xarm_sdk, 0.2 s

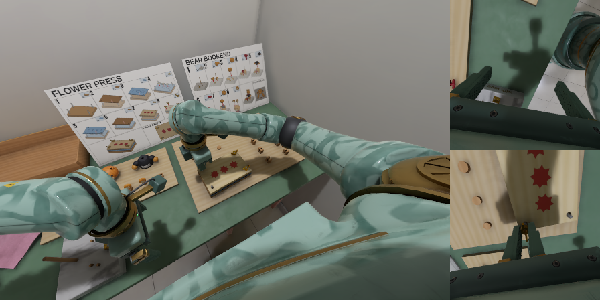R 424 -89 908, 0 -1 -100, -100 -5 0, 12. L 287 101 945, 0 -1 -100, -100 -10 0, 110. Base. Camera 138 -35 1352, 54 -28 -79, -46 -89 0
right.set_servo_cartesian([424.0, -88.8, 907.5, -179.9, -0.5, -86.9])
right.set_gripper_position(96)
left.set_servo_cartesian([286.8, 101.2, 945.0, 179.9, -0.5, -84.3])
left.set_gripper_position(850)
base.move(0.0, 0.0, 0.0)

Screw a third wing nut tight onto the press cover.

right.set_servo_cartesian([424.3, -90.1, 897.5, -179.8, -0.6, -86.9])
right.set_gripper_position(0)
left.set_servo_cartesian([287.0, 101.3, 945.0, 179.9, -0.5, -84.3])
base.move(0.1, 0.0, 0.0)
